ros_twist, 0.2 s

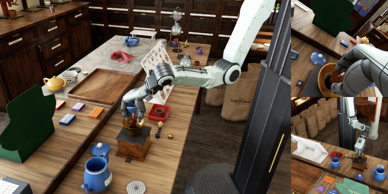R 639 122 184, 1 1 -100, 82 -57 0, 31, tips 19 30 149, 31 81 150, 8 80 150, -13 51 67. Base. Camera 697 994 817, -11 -85 -52, -99 13 0

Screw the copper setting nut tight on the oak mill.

twist: {linear: {x: 0.000, y: 0.002, z: 0.000}, angular: {x: 0.00, y: 0.01, z: -1.49}}
gripper: {position: 0.016}
thumb: {thumb_x: 0.000, thumb_y: 0.000, thumb_z: 0.000}
index: {index_x: 0.000, index_y: 0.000, index_z: 0.000}
middle: {middle_x: 0.000, middle_y: 0.000, middle_z: 0.000}
ring: {ring_x: 0.000, ring_y: 0.000, ring_z: 0.000}
cmd_vel: {linear: {x: 0.000, y: 0.000}, angular: {z: 0.00}}
